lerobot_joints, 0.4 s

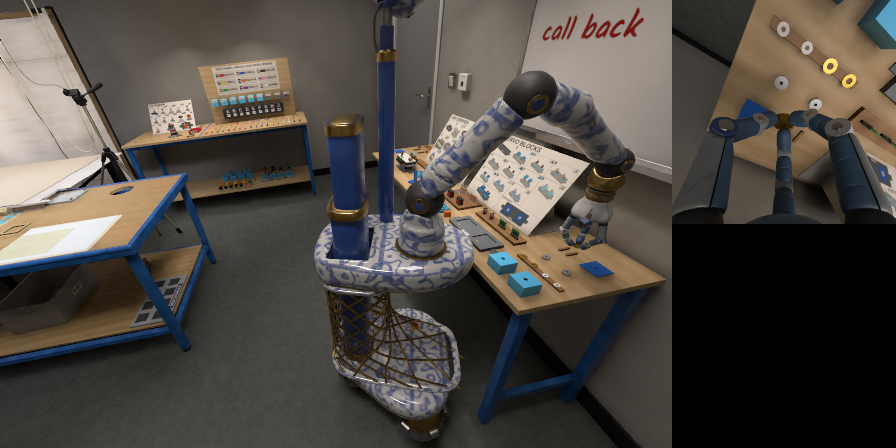R joints 16 31 28 104 -18 50 -95, 514 45 830, 0 1 -100, -42 91 0, 16, tips 0 -17 145, 14 8 146, -13 7 145. Torso joints 430. Base. Camera 6 -779 1392, -23 82 -53, 97 22 -9
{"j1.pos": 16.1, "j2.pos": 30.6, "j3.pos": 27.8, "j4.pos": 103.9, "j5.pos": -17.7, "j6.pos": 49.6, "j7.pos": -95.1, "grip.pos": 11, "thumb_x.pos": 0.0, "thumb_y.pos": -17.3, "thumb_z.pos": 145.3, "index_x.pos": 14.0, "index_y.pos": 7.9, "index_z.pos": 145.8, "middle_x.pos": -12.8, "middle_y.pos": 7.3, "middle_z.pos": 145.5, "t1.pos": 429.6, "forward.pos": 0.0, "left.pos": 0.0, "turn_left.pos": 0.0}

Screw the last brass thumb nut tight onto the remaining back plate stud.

{"j1.pos": 16.0, "j2.pos": 30.5, "j3.pos": 27.8, "j4.pos": 104.0, "j5.pos": -17.7, "j6.pos": 49.6, "j7.pos": -95.0, "grip.pos": 0, "thumb_x.pos": 0.0, "thumb_y.pos": -14.4, "thumb_z.pos": 144.2, "index_x.pos": 10.7, "index_y.pos": 5.8, "index_z.pos": 144.5, "middle_x.pos": -8.8, "middle_y.pos": 5.3, "middle_z.pos": 143.5, "t1.pos": 429.6, "forward.pos": -16.8, "left.pos": 32.9, "turn_left.pos": 0.0}
